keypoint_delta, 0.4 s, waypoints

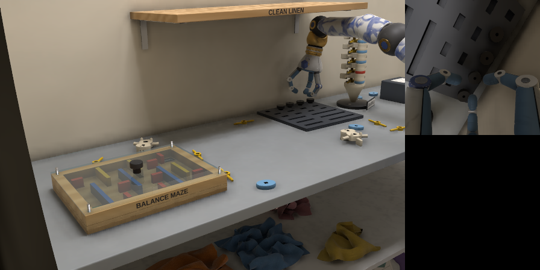R 363 381 1589, -21 98 -5, -52 -7 85, 42, tips 0 -29 132, 25 15 132, -25 15 133. Base. Camera 433, -1 32 95, 100 3 0

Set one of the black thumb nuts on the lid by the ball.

R520506519535505516549505533i500500500m500500500 B500500500
